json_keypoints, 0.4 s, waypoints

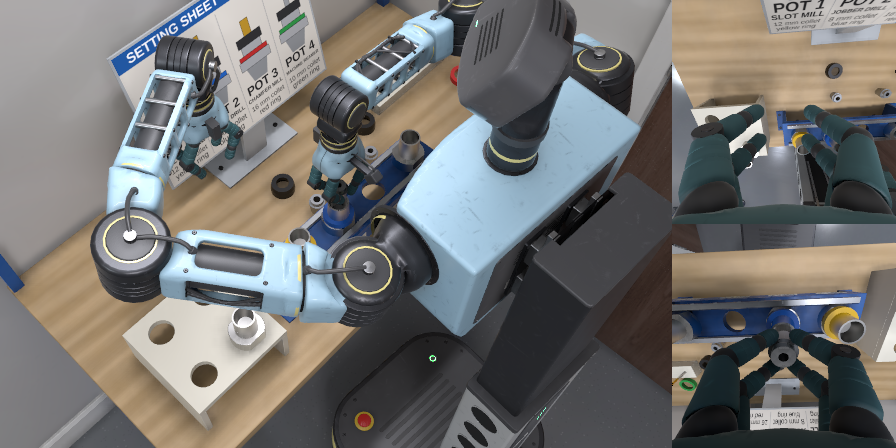R 322 46 219, 0 0 -100, -5 100 0, 10, tips 19 -13 130, 19 13 130, -19 11 130, -19 -11 130. L 471 201 302, 0 -1 -100, 0 -100 1, 40, tips 19 28 131, 19 -28 131, -19 -28 131, -19 28 131. Base. Camera -214 542 1301, 38 -35 -86, -67 -74 0
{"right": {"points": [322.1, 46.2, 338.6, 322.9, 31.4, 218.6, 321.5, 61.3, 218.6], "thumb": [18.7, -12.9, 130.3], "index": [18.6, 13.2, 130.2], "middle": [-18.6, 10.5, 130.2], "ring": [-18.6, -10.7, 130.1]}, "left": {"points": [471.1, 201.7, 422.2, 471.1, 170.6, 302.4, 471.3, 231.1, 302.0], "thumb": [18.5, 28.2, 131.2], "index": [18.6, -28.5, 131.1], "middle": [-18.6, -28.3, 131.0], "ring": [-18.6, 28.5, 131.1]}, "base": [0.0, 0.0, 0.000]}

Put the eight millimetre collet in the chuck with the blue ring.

{"right": {"points": [322.0, 43.9, 338.1, 322.6, 34.1, 218.1, 321.6, 54.1, 218.1], "thumb": [18.7, -9.5, 129.7], "index": [18.6, 7.4, 128.2], "middle": [-18.6, 7.2, 128.9], "ring": [-18.6, -7.6, 129.1]}, "left": {"points": [471.8, 199.1, 421.5, 471.9, 168.2, 301.7, 472.0, 228.3, 301.3], "thumb": [18.5, 28.0, 131.2], "index": [18.6, -28.3, 131.0], "middle": [-18.6, -28.4, 130.7]}}
